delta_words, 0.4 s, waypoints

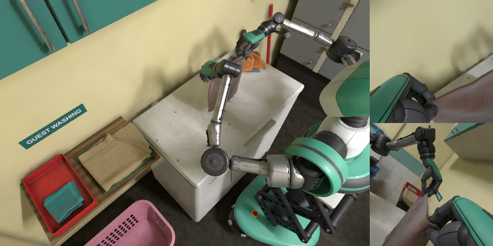R 243 761 889, -44 85 -29, -71 -52 -47, 0, tips 15 50 120, 21 58 126, 3 57 125, -13 50 122, -28 52 110. L 96 763 761, 7 98 21, 60 13 -79, 0, tips 17 -49 121, 21 -59 126, 4 -54 124, -12 -52 122, -28 -54 109. Base. Camera 1906, -3 83 56, 100 4 0

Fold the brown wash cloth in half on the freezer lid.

R right 0 tipaway 0t506529481i498473487m502489494r500500500 L right 0t503470480i499525489m501508496r500500500l500500500 B500500500
